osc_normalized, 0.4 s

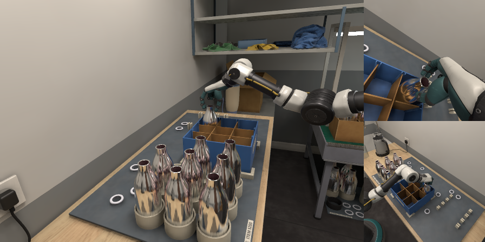R 584 -633 1102, 13 -7 -99, 88 -46 15, 44, tips 14 17 124, 24 76 125, 6 76 126, -10 40 65, -22 39 58. Base. Camera 607 330 1409, 11 -93 -36, -99 -9 -5

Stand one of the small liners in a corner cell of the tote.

[0.005, -0.005, -0.001, 0.000, 0.000, 0.000, 0.50, 0.006, 0.077, -0.013, -0.003, -0.035, -0.003, 0.000, -0.038, -0.010, 0.000, 0.000, -0.008, 0.007, -0.001, -0.003, 0.000, 0.000, 0.000]
